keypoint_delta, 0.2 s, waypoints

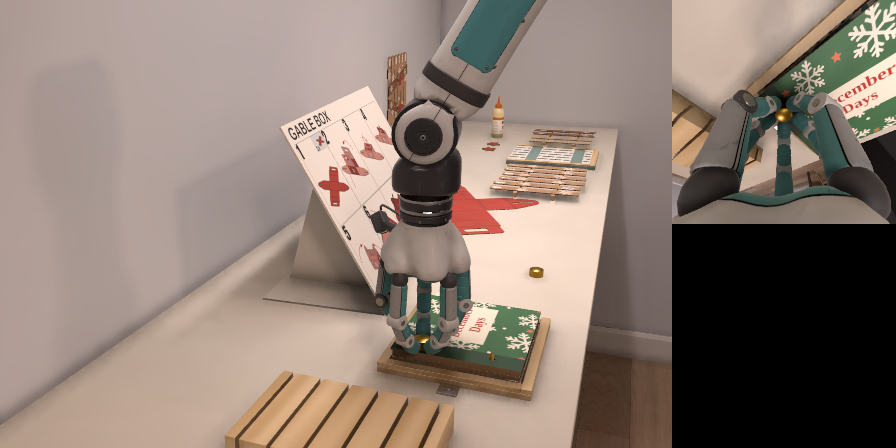R 97 400 746, 0 100 0, 90 0 -44, 20, tips 0 -19 146, 18 -6 147, 10 15 147, -10 14 147, -17 -6 147. Camera 1244, -1 32 95, 100 2 0

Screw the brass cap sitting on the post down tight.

R499501500519500496483500505t500511495i487504492m491488492r508490492l514505492
